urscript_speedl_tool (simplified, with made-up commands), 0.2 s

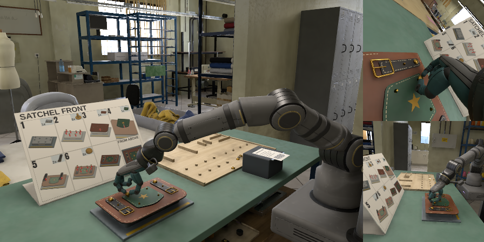R -161 403 740, -7 100 2, -96 -7 28, 3, tips 15 27 90, 15 49 92, 5 37 57. Base. Camera 450, 0 24 97, 100 1 0

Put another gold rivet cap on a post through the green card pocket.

speedl(in_tool([-0.001, -0.003, 0.013, 0.00, 0.00, 0.00]), a=5)
rq_move(254)
set_thumb([0.000, 0.000, 0.000])
set_index([0.000, 0.000, 0.000])
set_middle([0.000, 0.000, 0.000])
set_base([0.000, 0.000, 0.00])
